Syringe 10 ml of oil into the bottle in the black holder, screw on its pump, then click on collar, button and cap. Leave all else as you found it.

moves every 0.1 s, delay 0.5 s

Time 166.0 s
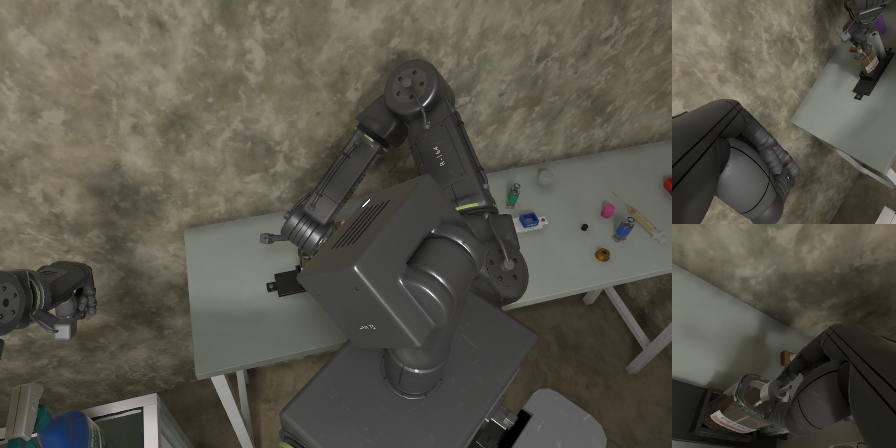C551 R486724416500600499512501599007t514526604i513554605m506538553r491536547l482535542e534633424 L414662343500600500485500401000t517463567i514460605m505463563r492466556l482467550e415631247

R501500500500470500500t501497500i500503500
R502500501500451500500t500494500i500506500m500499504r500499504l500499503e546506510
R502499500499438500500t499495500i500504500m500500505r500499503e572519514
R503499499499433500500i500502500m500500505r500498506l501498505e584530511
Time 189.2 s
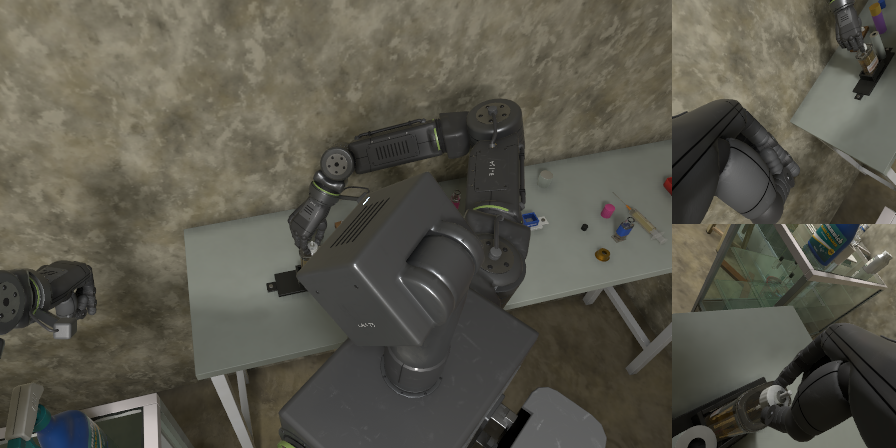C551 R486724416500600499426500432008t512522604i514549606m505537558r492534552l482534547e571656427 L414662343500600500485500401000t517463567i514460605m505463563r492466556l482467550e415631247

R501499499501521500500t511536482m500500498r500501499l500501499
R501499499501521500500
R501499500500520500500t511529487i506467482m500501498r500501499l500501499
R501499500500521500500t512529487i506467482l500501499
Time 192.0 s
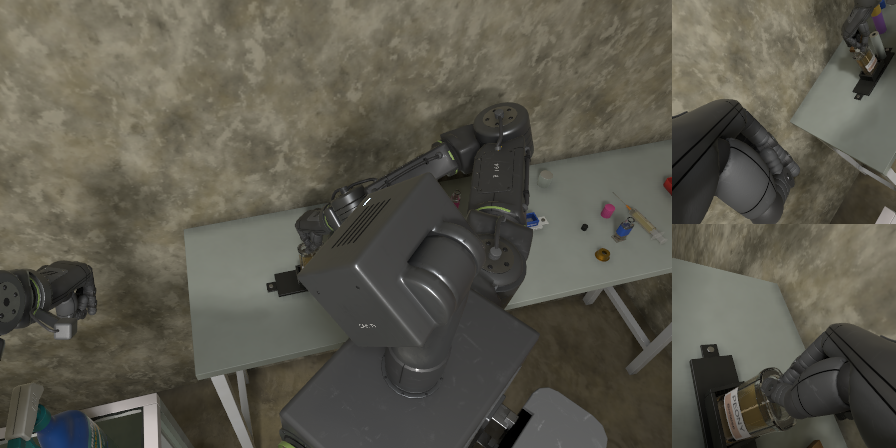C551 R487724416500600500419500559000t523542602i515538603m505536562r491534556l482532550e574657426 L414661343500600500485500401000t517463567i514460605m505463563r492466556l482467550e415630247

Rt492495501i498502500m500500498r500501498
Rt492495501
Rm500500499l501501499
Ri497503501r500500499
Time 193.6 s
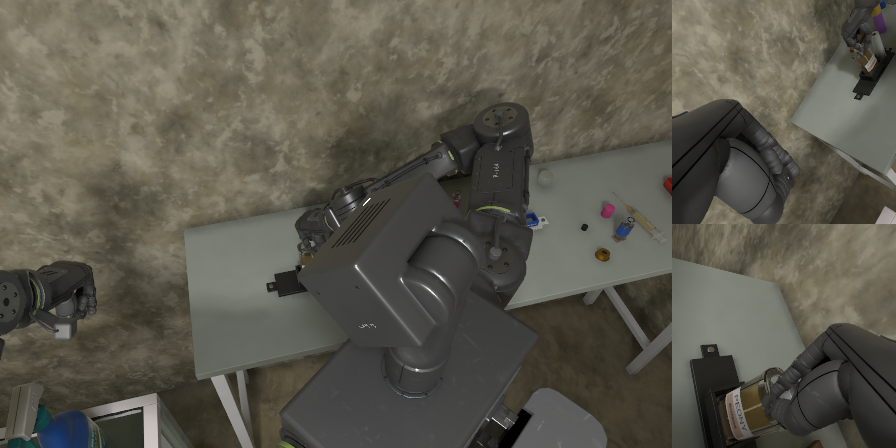C551 R486724416500600500419500559000t516530603i514544606m505537563r491534555l482533550e574657426 L414662343500600500485500401000t517463567i514460605m505463563r492466556l482467550e415630247

Rt500510495i501487493m500500497r500500498l501500498
Rt499501499i500495498r500500498l500500498
Rt498494501i498501501m500500497r500500498l500500498
Ri498502501r500500498l500500498
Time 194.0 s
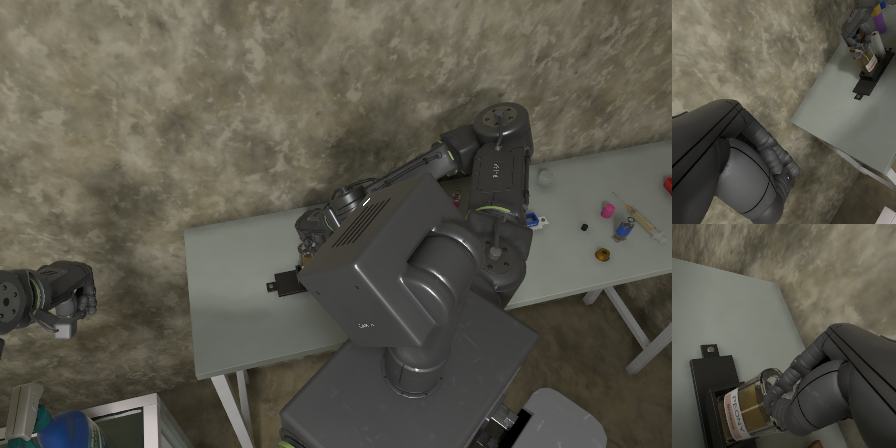C551 R486724416500600500419500559000t516532601i515538604m505537560r491534554l482533549e574657426 L414662343500600500485500401000t517463567i514460605m505463563r492466556l482467550e415630247

Rr500501498l500501499
Rt501512496i502488494r500501499
Rt503526488i505475484
Rt505532482i507470476m500501499r500501499l500501499
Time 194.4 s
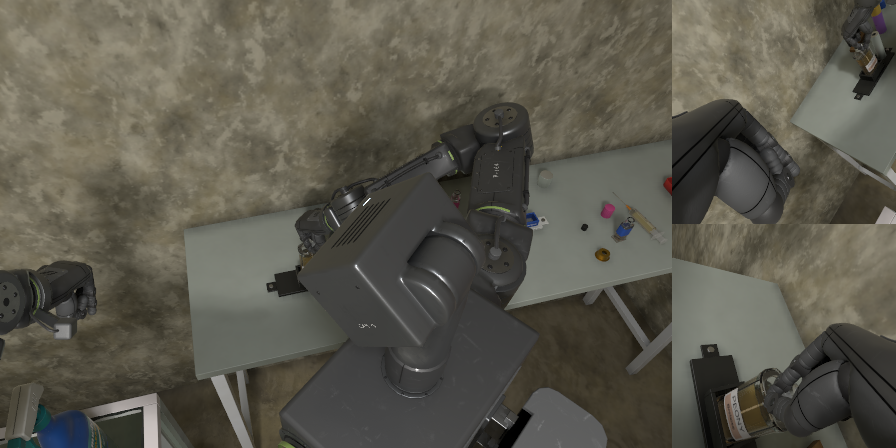C551 R486724416500600500419500559000t515531601i515540604m505537557r492534551l482533546e574657426 L414662343500600500485500401000t517463567i514460605m505463563r492466556l482467550e415630247

Rt503524487i504476483m500500498r500501498l500501498
Rt503514493i503484490m500500498
Rt504504498i501494497m500500498r500501498l500501498
Rt504491503i499509505m500500498r500501498
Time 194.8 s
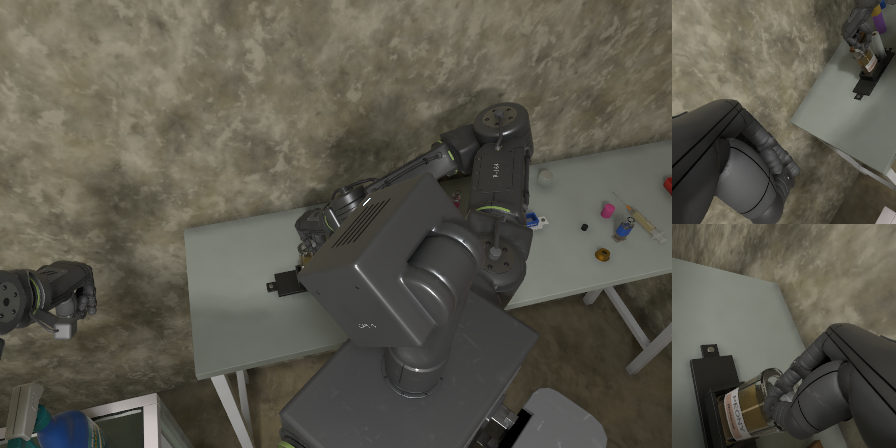C551 R486724416500600500419500559000t514530602i516538604m505537555r492534549l482534545e574657426 L414662343500600500485500401000t517463567i514460605m505463563r492466556l482467550e415630247

Rt504489504i499512506m500501499
Rt504490503m500500501r500500501l501499501
Rt504493502m500500503r500499503l501499502
Rm500500504l501499503
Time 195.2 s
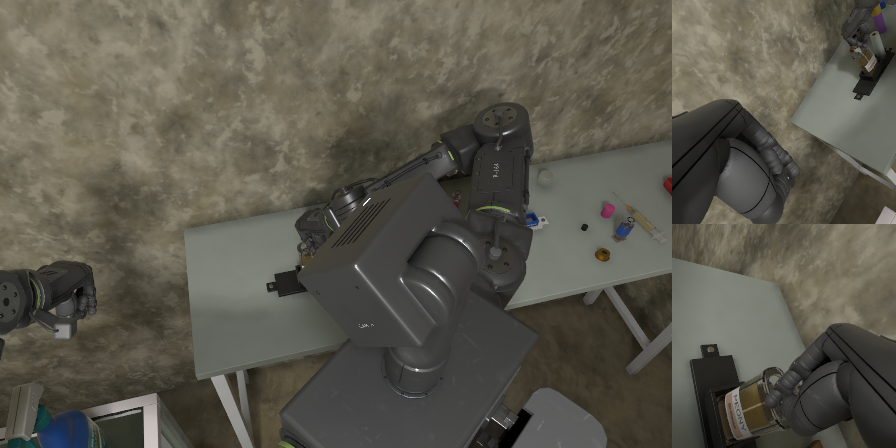C551 R486724416500600500419500559000t509539598i517529599m505537554r492535548l482535543e574657426 L414662343500600500485500401000t517463567i514460605m505463563r492466556l482467550e415630247

Ri500508503m500500503r500499503
Rt503495502l500499502
hold
Rt502504499i501498499m500500501
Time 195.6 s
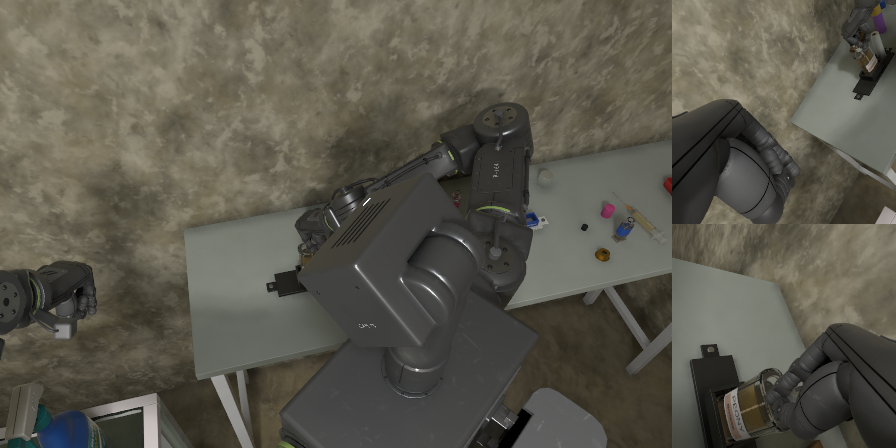C551 R486724416500600500419500559000t508533599i516534602m505537553r492536547l482535543e574657426 L414662343500600500485500401000t517463567i514460605m505463563r492466556l482467550e415630247

Rt503519493i504482490
Rt505531484i506471478m500500499r499501499l500501499
Rt505528485i506474480m500500498r500500498l500501498
Rt506516492i505486490r500500498
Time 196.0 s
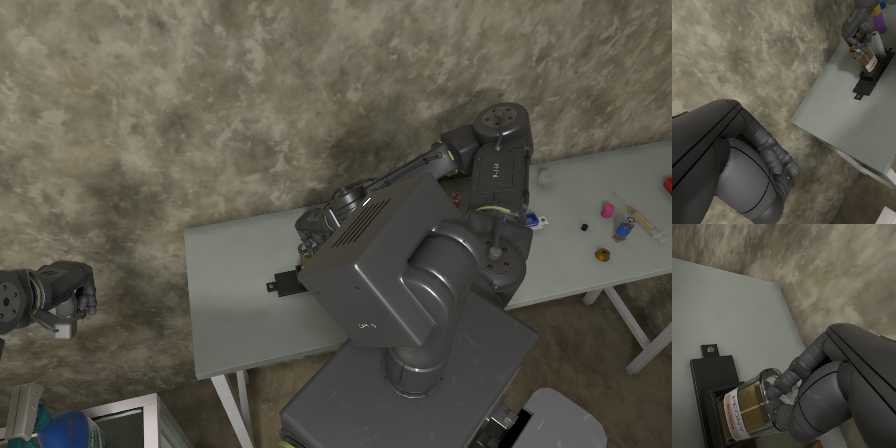C551 R486724416500600500419500559000t511529601i516540605m505537556r492535550l482534546e574657426 L414662343500600500485500401000t517463567i514460605m505463563r492466556l482467550e415630247

Rt503497502i500507506m500500498r500501498l500501498
Rt502489505i499516510m500500498r500501498
Rt502484506i499519510m500500498r500501498l500501498
Rr500500499l501500500
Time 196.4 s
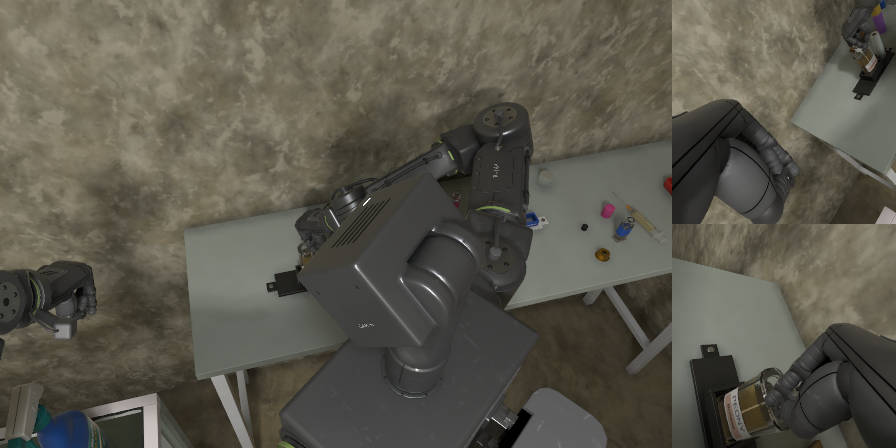C551 R486724416500600500419500559000t509542597i518524596m505537556r492535550l482534545e574657426 L414662343500600500485500401000t517463567i514460605m505463563r492466556l482467550e415630247

Rm500500501r500500501l501499501
Rt502491503m500500502r500499503l501499502
Rm500500503l500499502
Rt502507498i502492497r500499502l500499502
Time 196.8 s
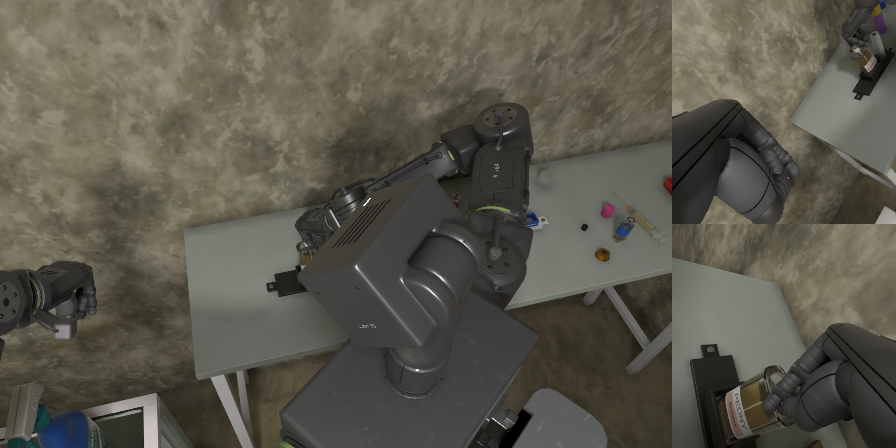C551 R486724416500600500419500559000t509540597i517527598m505537554r492536548l482535543e574657426 L414662343500600500485500401000t517463567i514460605m505463563r492466556l482467550e415630247

Rt503522491i504478487
Rt505532482i504470476m500500499r500501499l500500499
Rt505525487i502479484m500500498
Rt507518490i506485486r500501498
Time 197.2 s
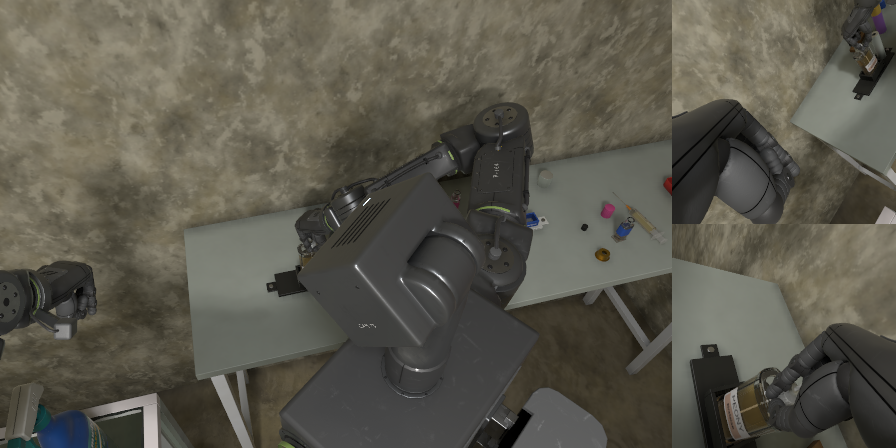C551 R486724416500600500419500559000t510529601i517540605m505537555r492535549l482535544e574657426 L414661343500600500485500401000t517463567i514460605m505463563r492466556l482467550e415630247

Rt506514493i502493495m500500498r499501498l500501499
Rt506514493m500500498l500501499
Rl500501499
Ri502492493r500500499
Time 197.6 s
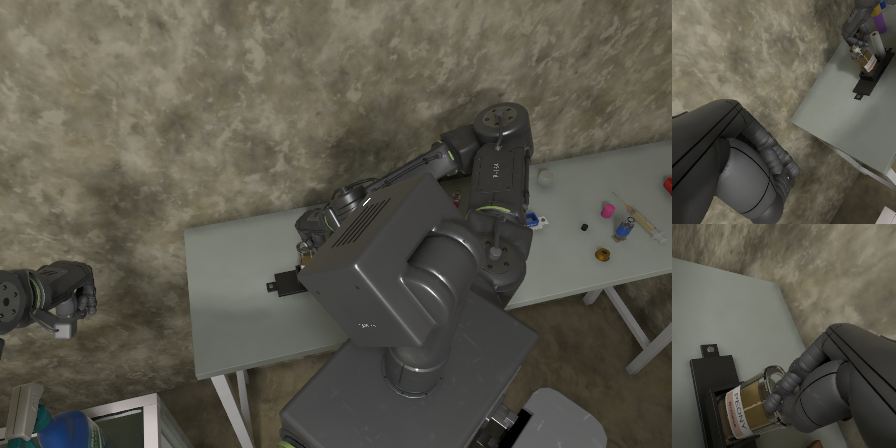C551 R487724416500600499419500559000t509544596i518521594m505537556r492535549l482534545e574657426 L414662343500600500485500401000t517463567i514460605m505463563r492466556l482467550e415630247

Rt504508496i501495496m500500498r500501498l500501499
Rt503501500i501501501l500501498
Rt502493503i499508505m500500498r500501498
Rt501486506i498515509m500500498r500501498
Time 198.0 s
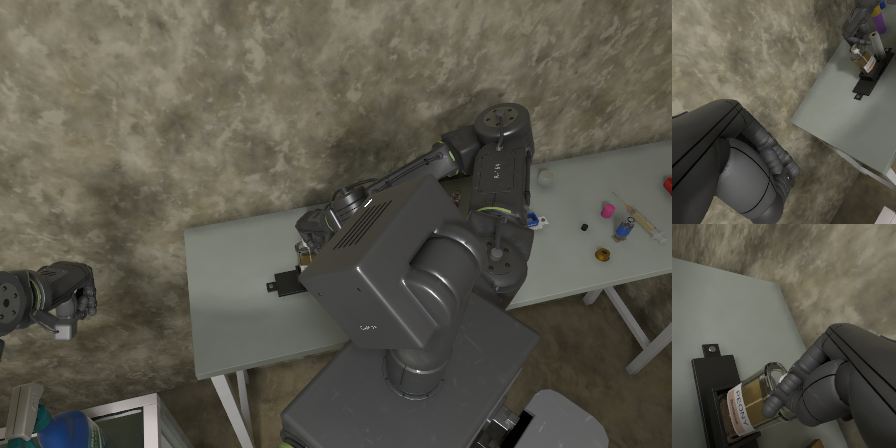C551 R487724415500600500419500559000t510548596i519520593m505538554r491536547l482535543e574657426 L414661342500600500485500401000t517463567i514460605m505463563r492466556l482467550e415630247

Rt501485505i498516509r500501500
Rt502487505i499515508m500500502r500499502l501499502
Rt502491503m500499504r500498504l501498503
Rm500499504r500498504l501498503
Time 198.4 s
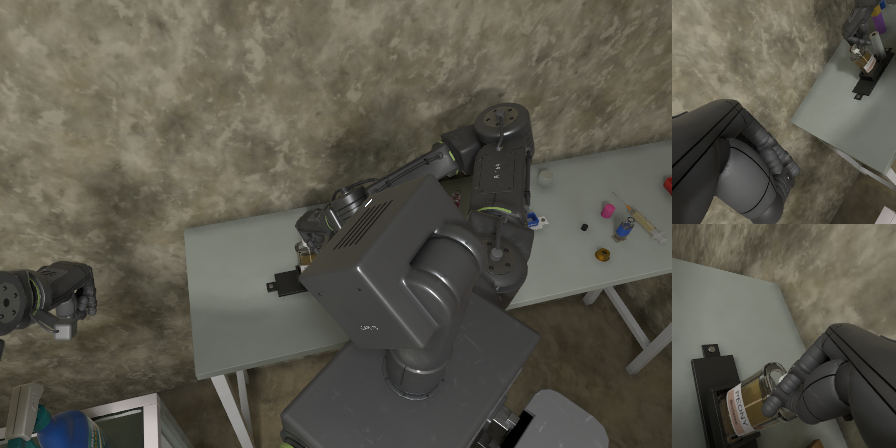C551 R487724415500600500419500559000t510547597i518521594m505538553r491537546l481536542e574657426 L414661342500600500485500401000t517463567i514460605m505463563r492466556l482467550e415630247

Rm500499503l501499503
Rm500500502r500500502
Rm500500502r500500501l500500501
hold
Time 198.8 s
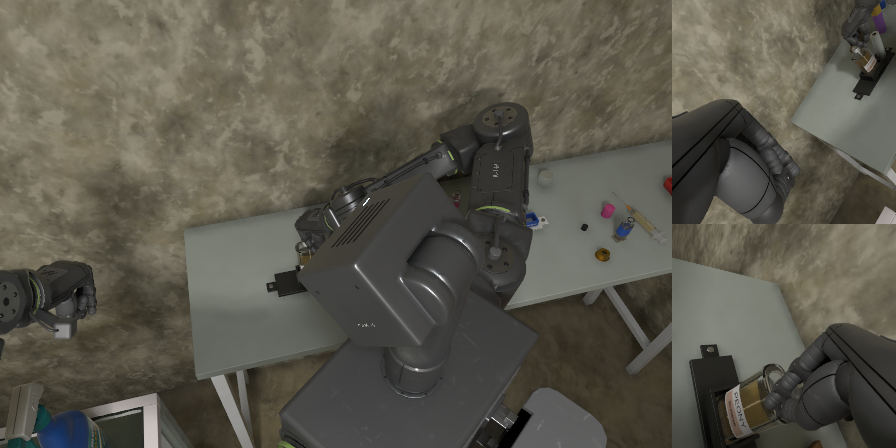C551 R486724416500600500419500559000t508538600i516530600m505538552r492536546l482536542e574657426 L414662343500600500485500401000t517463567i514460605m505463563r492466556l482467550e415630247

Ri501507503
Rt502494501
hold
hold
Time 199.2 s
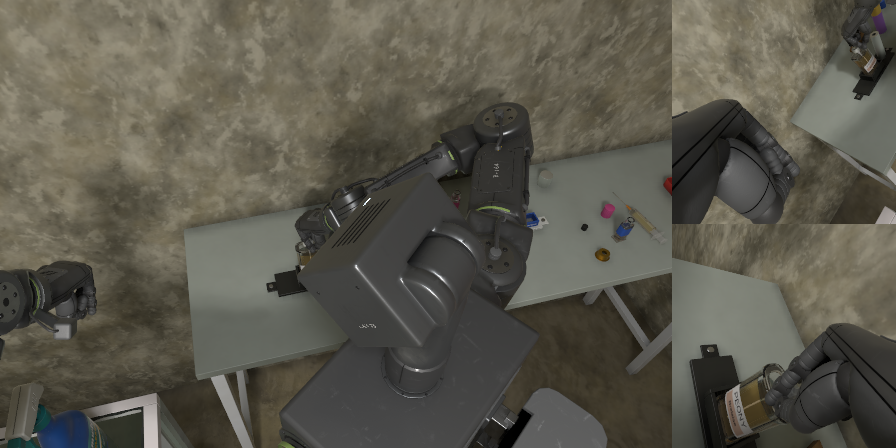C551 R486724416500600500419500559000t508536601i516533602m505537556r492535550l482534545e574657426 L414662343500600500485500401000t517463567i514460605m505463563r492466556l482467550e415630247

Rt502498501
Rt502511496i501488494m500500501r500500501l501500501
Rt504525488i504475484m500500499r500499500l501500500
Rt506531482i508470476m500500498r500500498l500500499
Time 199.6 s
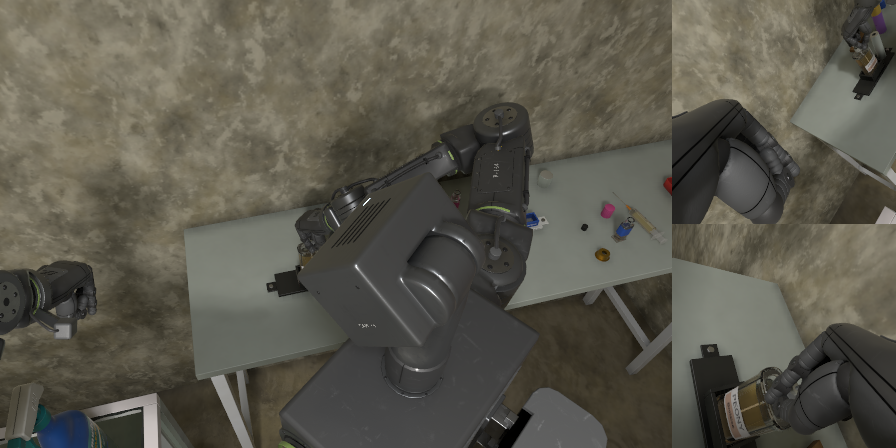C551 R486724416500600500419500559000t508534601i517536603m505537557r492535550l482534546e574657426 L414662343500600500485500401000t517463567i514460605m505463563r492466556l482467550e415630247

Rt506523488i507479485l500500498
Rt503504499i502501501m500500498
Rt502493504i499514510m500500498r500501498l500501498
Rt502485506i499520512m500500498r500501498
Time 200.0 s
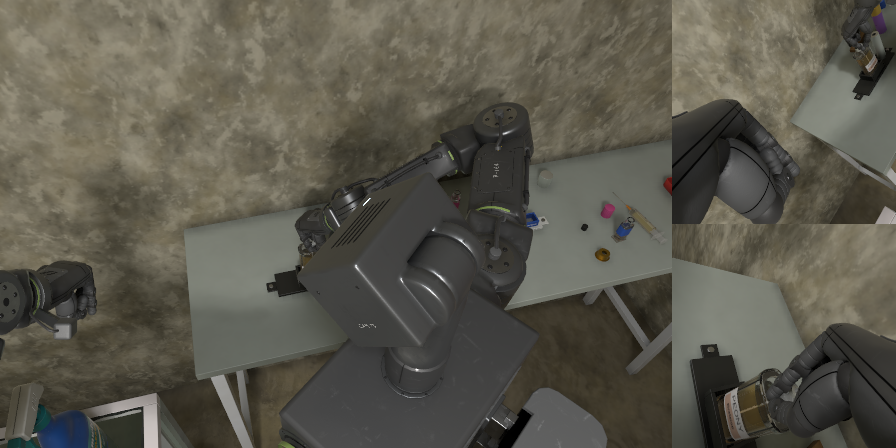C551 R486724416500600500419500559000t509532601i515537603m505537557r492535551l482534546e574657426 L414662343500600500485500401000t517463567i514460605m505463563r492466556l482467550e415630247

R501499499t501486505m500500498
R502498497t501488504i502513506m500501500r499500500
R502496495m500500502r500500502l501500502
R502494494m500500503r500499503l501499502
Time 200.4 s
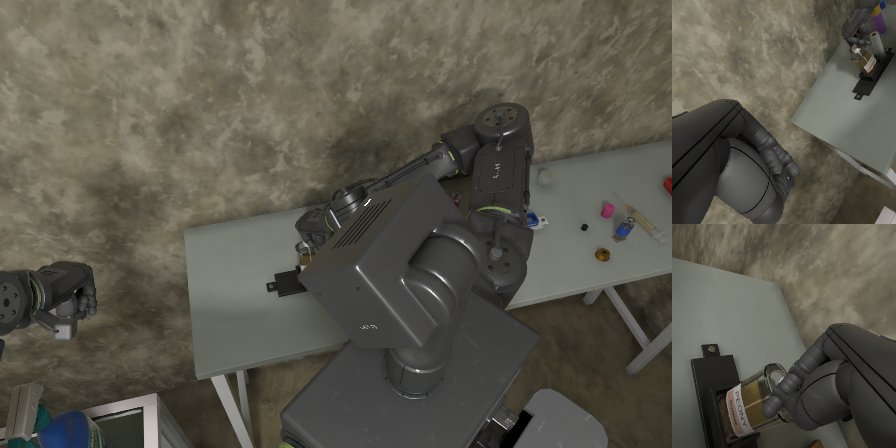C551 R487724415500600500419500559000t509545596i518521594m505537555r492535549l482534544e574657426 L414661342500600500485500401000t517463567i514460605m505463563r492466556l482467550e415630247

R502492495t502508497i500489495m500499503l501499503
R502490497t504523489i504476485m500500501l500499501
R501488498t506531482i508470477m500500499r500501499l500500499
R501486498t506524487i508478484m500500498r500500498
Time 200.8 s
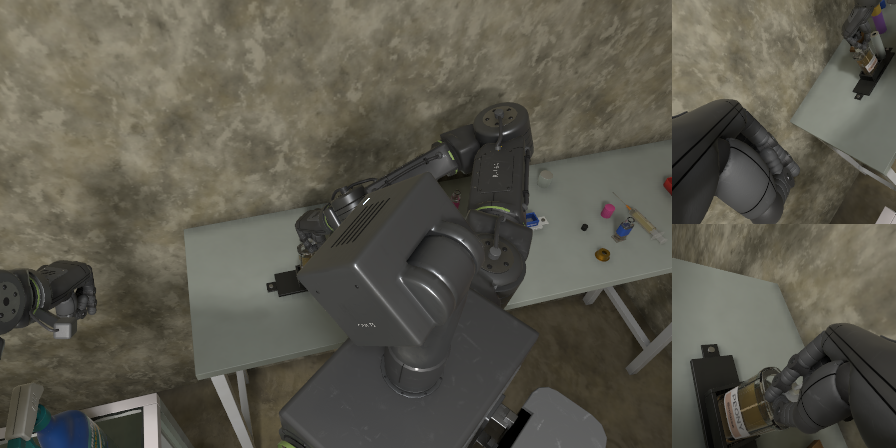C551 R487724415500600500419500559000t509533601i518538604m505538553r491536547l482535543e574657426 L414662343500600500485500401000t517463567i514460605m505463563r492466556l482467550e415630247

R501486499t504505498i503500500m500500498r500501498l500501498
R501486499t502490506i500515511m500500498r500501498
R501490499t501483508i499521513m500500498r500501498l500501498
R500494499t500482508i500519511m500500498
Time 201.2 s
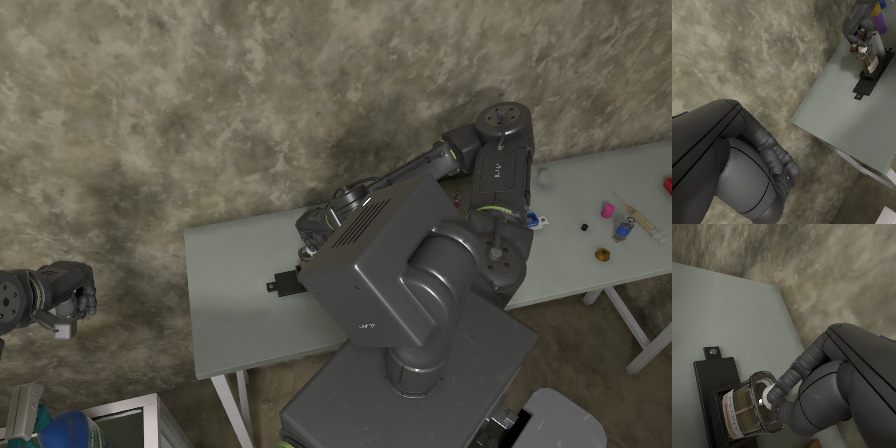C551 R487721414500600500419500559000t508537600i516531600m505537556r492535550l482534546e575657426 L414662343500600500485500401000t517463567i514460605m505463563r492466556l482467550e415630247

Rt501486505m500500501r500500501l500500501
Rm500500502r500499502
Rt502500500i501499499m500499503r500499503l501499503
Rt503517493i503483490
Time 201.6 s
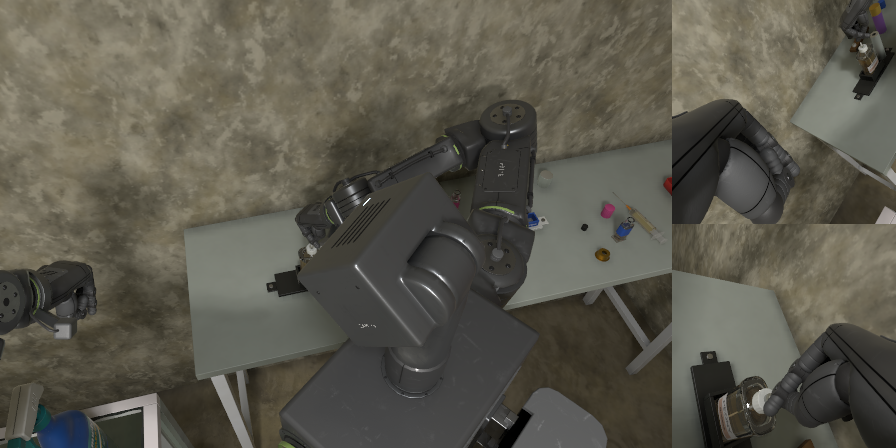C551 R487716414500600500419500559000t509545596i515525596m505537554r492536548l482535543e576655426 L414662343500600500485500401000t517463567i514460605m505463563r492466556l482467550e415630247

Rt505529484i505471479m500500501
Rt505527484i506474480m500501498r500501498l500501498
Rt505515493i505487492m500500498l500500498
Rt503496503i500507506m500500498l500500498
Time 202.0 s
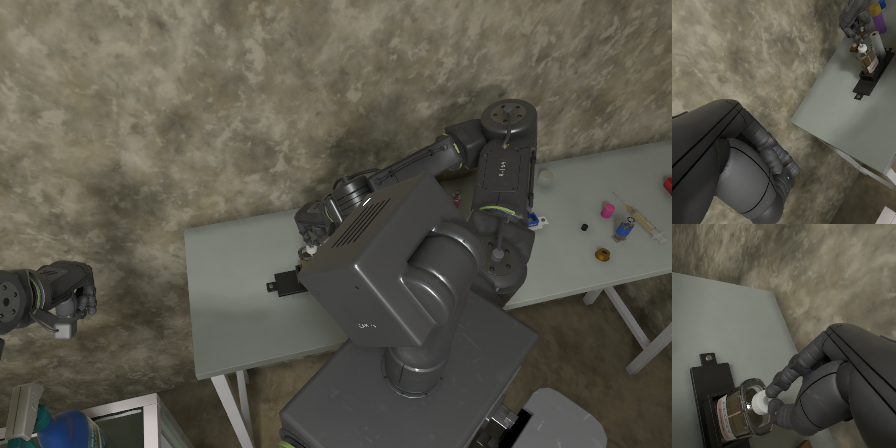C551 R487716414500600500419500559000t510530602i517540605m505537554r492535548l482535544e576655426 L414662343500600500485500401000t517463567i514460605m505463563r492466556l482467550e415630247

Rt502486507i499518512m500500498r499501498l500500498
Rt501482507i499520511
Rt501485506r499500500l500501500
Rm500499502r500499502l500500502
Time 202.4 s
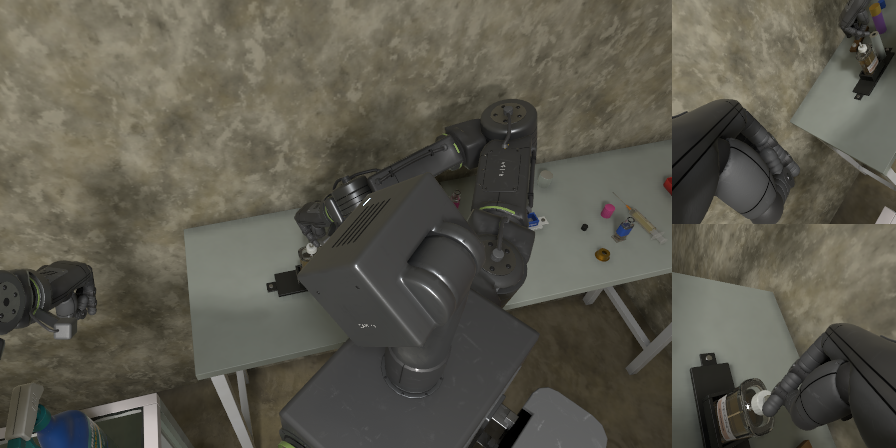C551 R487716414500600500419500559000t509548593i519518591m505538555r492536549l482535544e576655426 L414662343500600500485500401000t517463567i514460605m505463563r492466556l482467550e415630247

Rt502494502m500499503r500499503l501499503
Rt501499500m500499503
Rt503515494i503485492m500500503r500499502l501499502
Rt505528486i505473481m500500501r500499500l500500501
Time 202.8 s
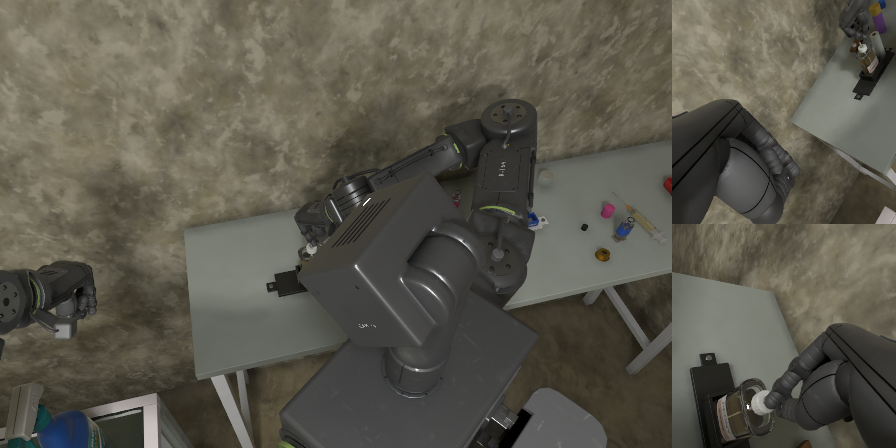C551 R487716414500600500419500559000t508537600i517532601m505538553r491537547l482535542e576655426 L414662343500600500485500401000t517463567i514460605m505463563r492466556l482467550e415630247

Rt506531482i508470476m500501499r500500499l500501499
Rt506520489i507482487m500500498r500501498l500500498
Rt503500500i502504503m500500498r500501498l500501498
Rt502488506i499518513m500500498r500501498l500501498
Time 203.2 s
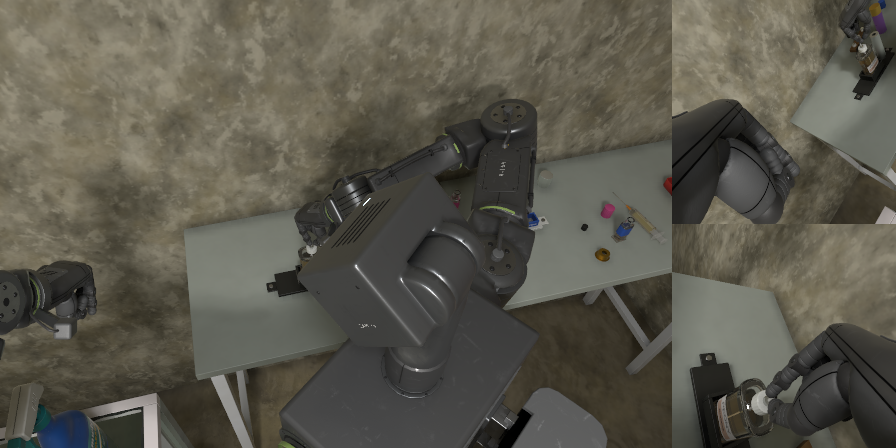C551 R487716414500600500419500559000t510531602i517540605m505537556r491535550l482534545e576655426 L414662343500600500485500401000t517463567i514460605m505463563r492466556l482467550e415630247

Rt501481508i498523514r500501498
Ri500519511m500500498
Rt501488504m500499501r500499501l501500501
Ri501506503m500499502r500499502l501499502
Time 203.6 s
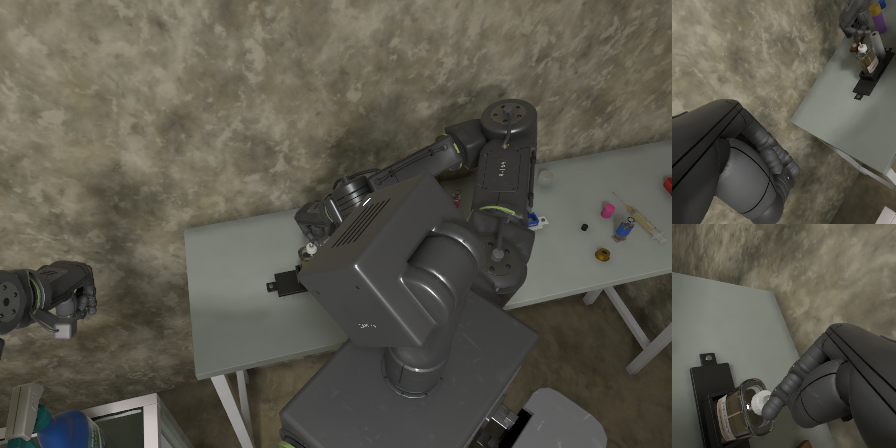C551 R487716414500600500419500559000t509549594i520517589m505538555r491536549l482534544e576655426 L414662343500600500485500401000t517463567i514460605m505463563r492466556l482467550e415630247

Rt502505498i501493496m500499503r500499503l501499503
Rt503521491i503478487m500500502
Rt506532482i505470476m500501500r500500501l500500501
Rt505524487i504479485m500500498r500501498l500500498
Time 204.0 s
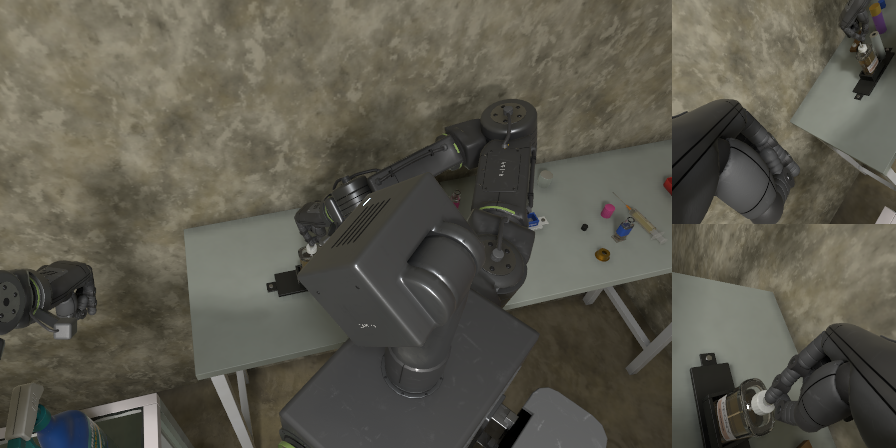C551 R487716414500600500419500559000t508534601i517538604m505538553r491536547l482535542e576655426 L414662343500600500485500401000t517463567i514460605m505463563r492466556l482467550e415630247

Rt504507498i504496497m500500498
Rt502492505i497511508m500500498
Rt502484508i499519512m500500498r500501498l500501498
Rt501482507i499520511l500501499
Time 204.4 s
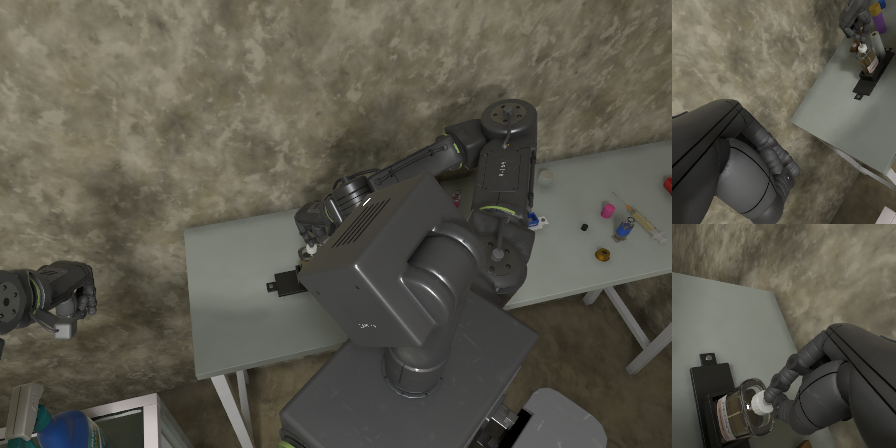C551 R487716414500600500419500559000t509539599i516531600m505537556r492535550l482534545e576655426 L414662343500600500485500401000t517463567i514460605m505463563r492466556l482467550e415630247

Rm501500500r500499500l500501500
Ri501509504m500499502r500499502l500500502
Rt502494502m500499503r500499503l501499503
Rt502499500i501500500m500499503r500499503
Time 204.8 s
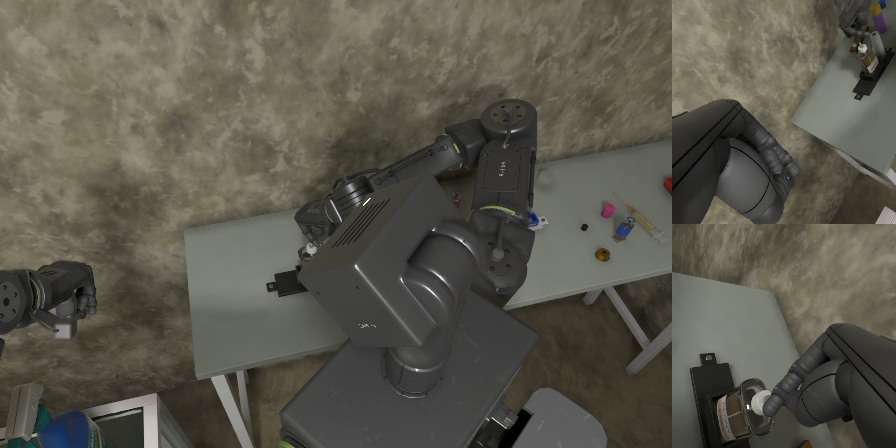C551 R487716414500600500419500559000t509547596i517523595m505538554r492536548l482534543e576655426 L414662343500600500485500401000t517463567i514460605m505463563r492466556l482467550e415630247

Rt503516494i503485492
Rt505529485i505473481r500499500
Rt505528485i506474481m500500498r500500498l500501498
Rt506516492i506486491l500500498
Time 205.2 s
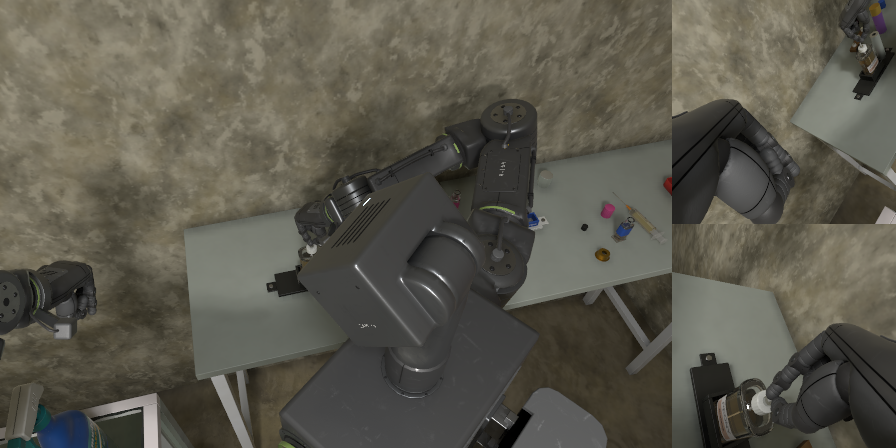C551 R487716414500600500419500559000t509531602i517540604m506537554r492536548l482535543e576655426 L414662343500600500485500401000t517463567i514460605m505463563r492466556l482467550e415630247

Rt503497502i500506505m500500498r500501498l500500498
Rt502487506i500516510m500500498r500501498l500500498
Rt502484506i500518510m500500498
Rt501486505m500501499l500501500
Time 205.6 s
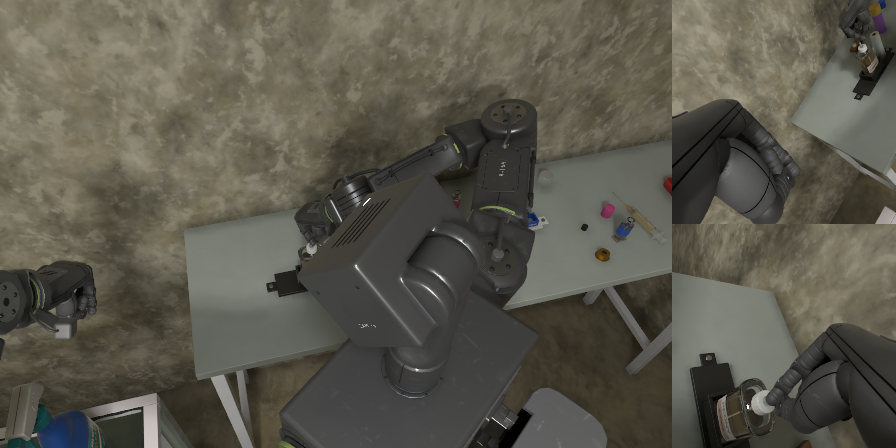C551 R487716414500600500419500559000t508543598i517526596m506537556r492535550l482534545e576655426 L414662343500600500485500401000t517463567i514460605m505463563r492466556l482467550e415630247

Rm500500501r500500502l500500502
Ri501506502m500500503r500499503l500500503
Rt502504499i501495498m500499503l501499503
Rt504520491i503480488
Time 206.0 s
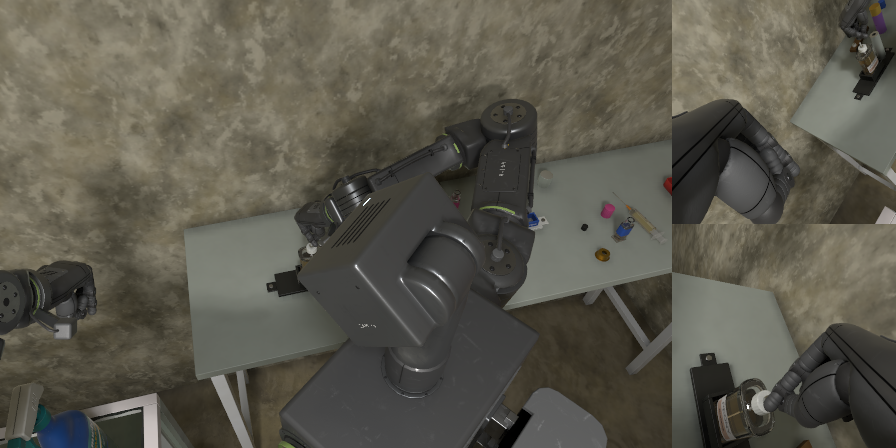C551 R487716414500600500419500559000t509542598i517529599m506537554r492536547l482534543e576655426 L414662343500600500485500401000t517463567i514460605m505463563r492466556l482467550e415630247

Rt506531482i505470478m499500500l501500500
Rt506525485i505475481m500500498r500500498l500500498
Rt505509496i504493495
Rt503496503i501507505m500500498l500500499
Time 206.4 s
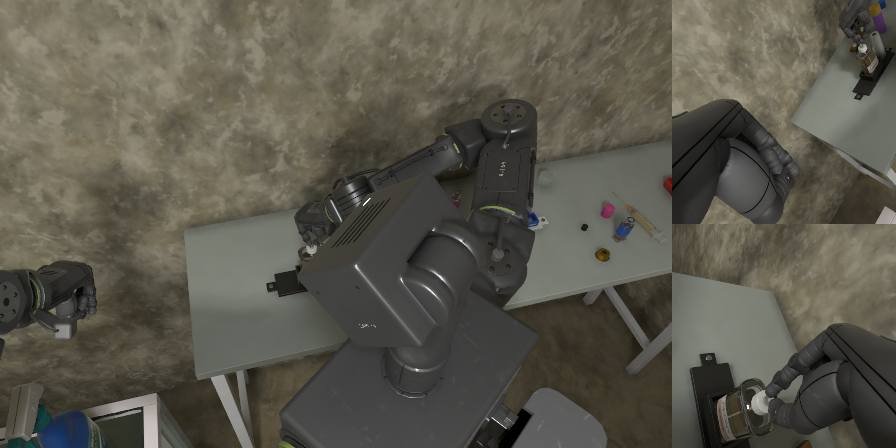C551 R487716414500600500419500559000t510530602i518541605m506537555r492535549l482534544e576655426 L414662343500600500485500401000t517463567i514460605m505463563r492466556l482467550e415630247

Rt502490505i499516510m500499500r499500500
Rt499479507i498529513m500500502r500500503l500500501
Rt497470507i498537511m500499507r500499507l500499505
Rt497471505i500536507m500500507l500499504
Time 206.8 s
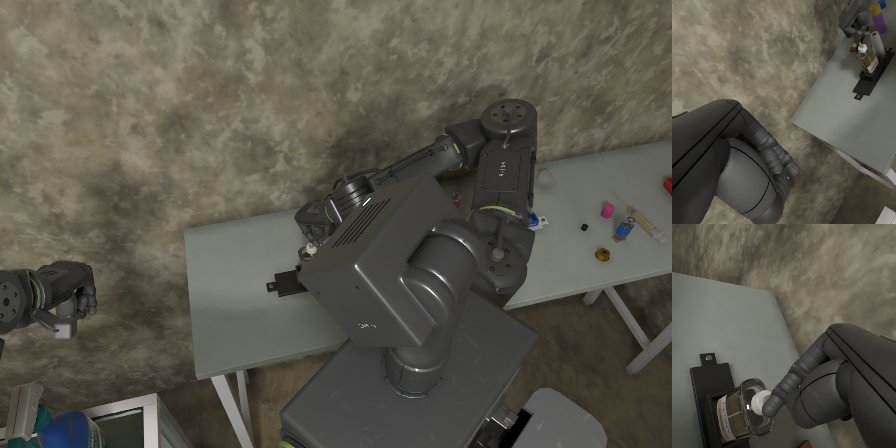C551 R487716414500600500419500559000t509549593i519518591m505537555r492535549l482534544e576655426 L414662343500600500485500401000t517463567i514460605m505463563r492466556l482467550e415630247

Rt502481503i499522502
Rt504492501i499510500l500500501
Ri498502500m500500501l500500501
hold
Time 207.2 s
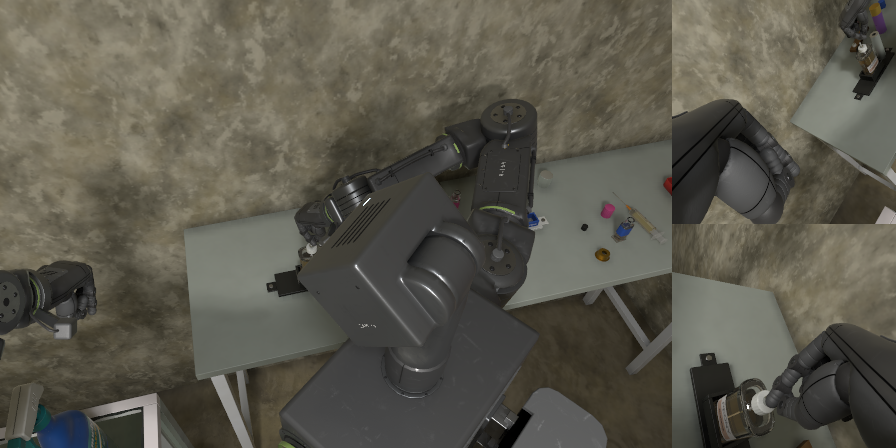C551 R487716414500600500419500559000t508537599i517536602m505537556r492535550l482534544e576655426 L414662343500600500485500401000t517463567i514460605m505463563r492466556l482467550e415630247

Rt501501500i498499499l500500501
hold
Rt501501501l501500501
Ri499499500
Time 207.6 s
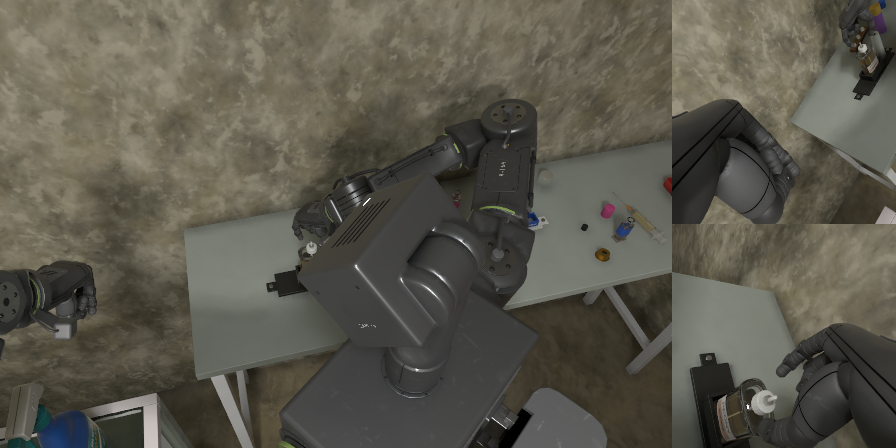C551 R487716414500600500419500559025t510513604i516566606m505537562r492534555l482533548e576655426 L414662343500600500485500401000t517463567i514460605m505463563r492466556l482467550e415630247

hold
Rt501501500
hold
hold
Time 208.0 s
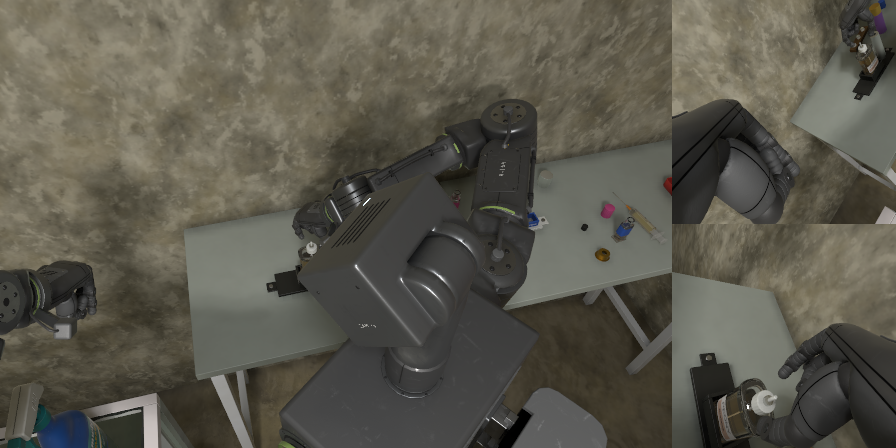C551 R487716414500600500419500559024t511514604i514565605m505537562r492534555l482533549e576655426 L414662343500600500485500401000t517463567i514460605m505463563r492466556l482467550e415630247

hold
hold
hold
hold
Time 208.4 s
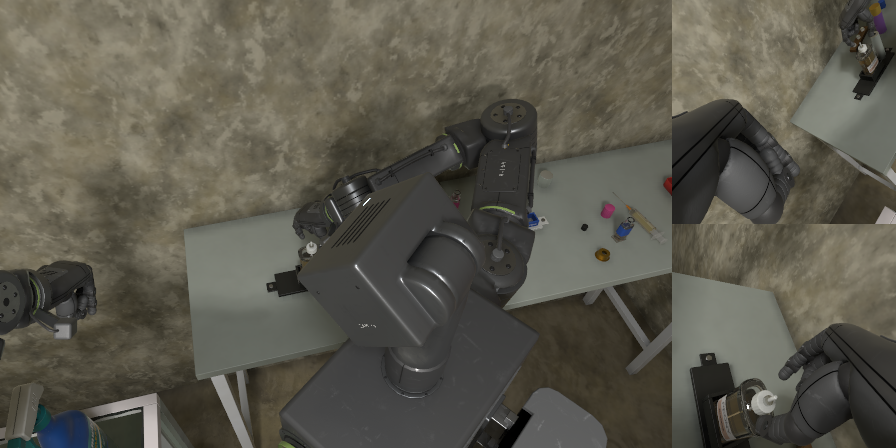C551 R487716414500600500419500559023t512515605i513564605m505537562r492534555l482533550e576655426 L414662343500600500485500401000t517463567i514460605m505463563r492466556l482467550e415630247

hold
hold
hold
hold
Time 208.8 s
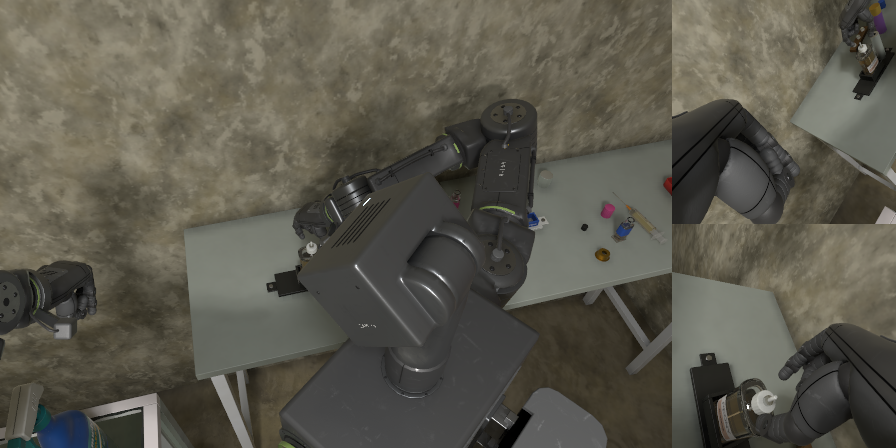C551 R487716414500600500419500559022t512515604i513564605m505537562r492534555l482533550e576655426 L414662343500600500485500401000t517463567i514460605m505463563r492466556l482467550e415630247

hold
hold
hold
hold
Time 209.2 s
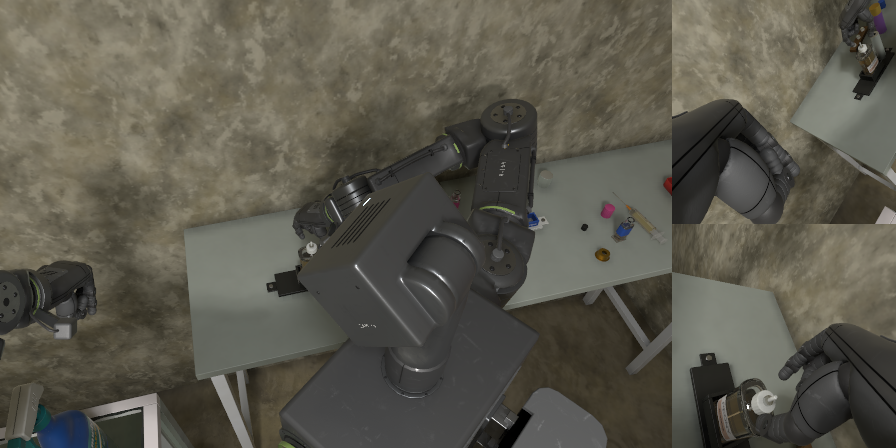C551 R487716414500600500419500559022t512515604i513564605m505537562r492534555l482533550e576655426 L414662343500600500485500401000t517463567i514460605m505463563r492466556l482467550e415630247

hold
hold
hold
hold
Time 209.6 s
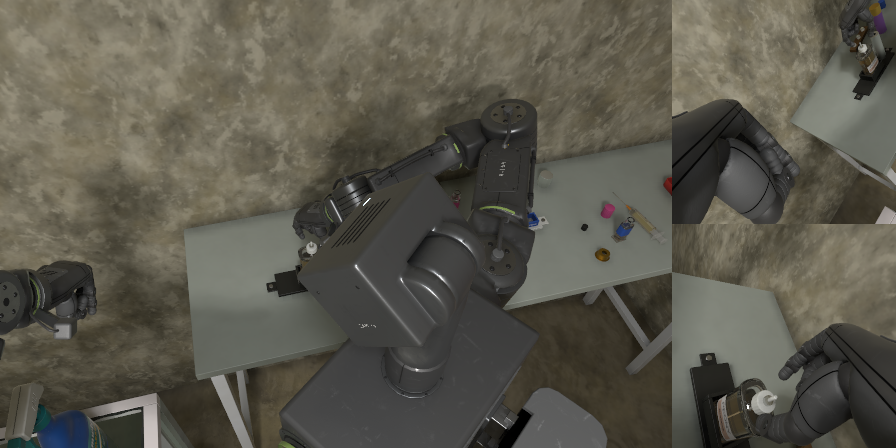C551 R487716414500600500419500559022t512515604i513564605m505537562r492534555l482533550e576655426 L414662343500600500485500401000t517463567i514460605m505463563r492466556l482467550e415630247

hold
hold
hold
hold
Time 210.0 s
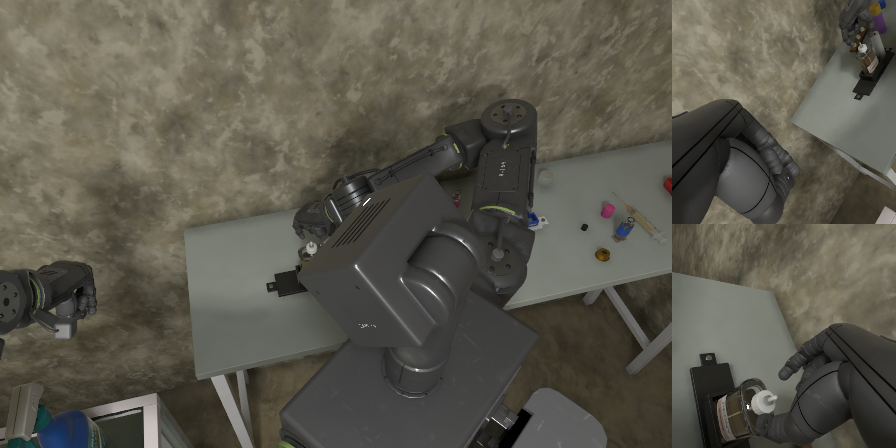C551 R487716414500600500419500559022t512515604i513564605m505537562r492534555l482533550e576655426 L414662343500600500485500401000t517463567i514460605m505463563r492466556l482467550e415630247

hold
hold
hold
hold
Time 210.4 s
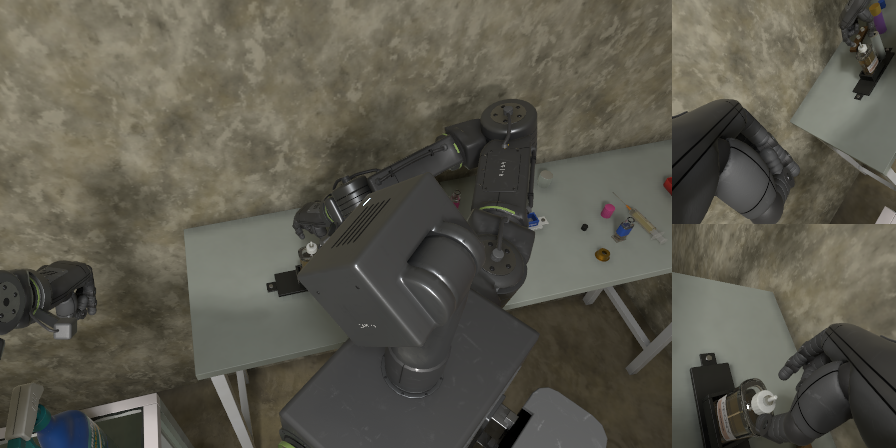C551 R487716414500600500419500559022t512515604i513564605m505537562r492534555l482533550e576655426 L414662343500600500485500401000t517463567i514460605m505463563r492466556l482467550e415630247

hold
hold
hold
hold
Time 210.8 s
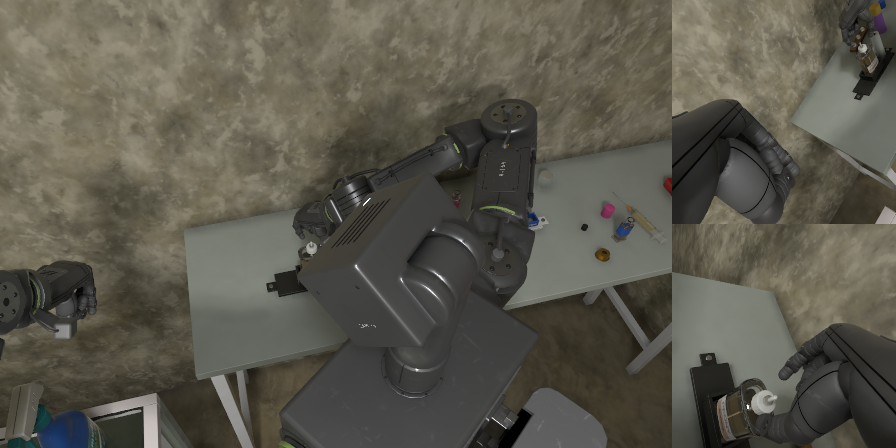C551 R487716414500600500419500559022t512515604i513564605m505537562r492534555l482533550e576655426 L414662343500600500485500401000t517463567i514460605m505463563r492466556l482467550e415630247

hold
hold
hold
hold
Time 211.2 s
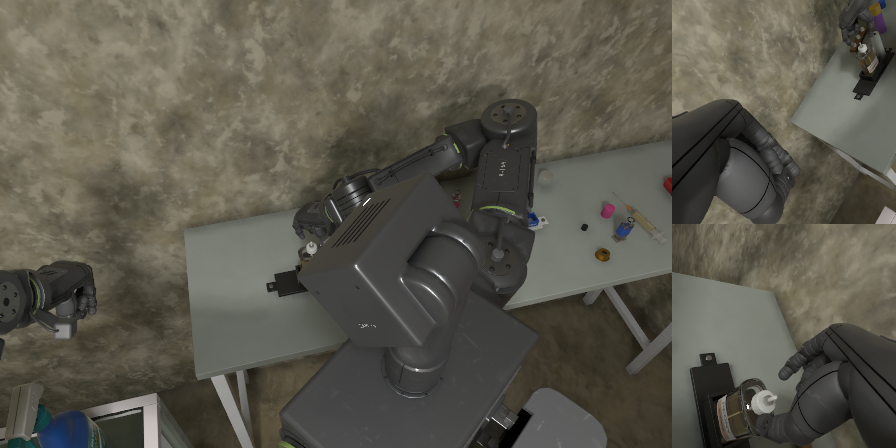C551 R487716414500600500419500559022t512515604i513564605m505537562r492534555l482533550e576655426 L414662343500600500485500401000t517463567i514460605m505463563r492466556l482467550e415630247

hold
hold
hold
hold
